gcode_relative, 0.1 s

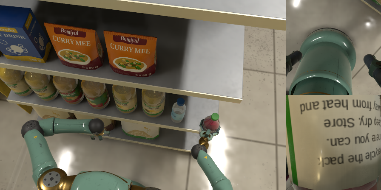R 467 -380 761, 89 -29 -34, 31 95 0, 66, tips 0 -38 97, 0 39 97. L 337 121 706, 3 6 -100, 46 -89 -4, 60, tips 0 36 97, 0 -35 97. Camera 7 -177 1972, 41 10 -90, 18 -98 -3

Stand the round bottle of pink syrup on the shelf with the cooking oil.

T1 G91 G1 X15.1 Y3.7 Z-12.1 A-0.1 B0.1 C0.8 S51.0
T2 G91 G1 X0.0 Y0.0 Z0.0 A0.0 B0.0 C0.0 S60.4
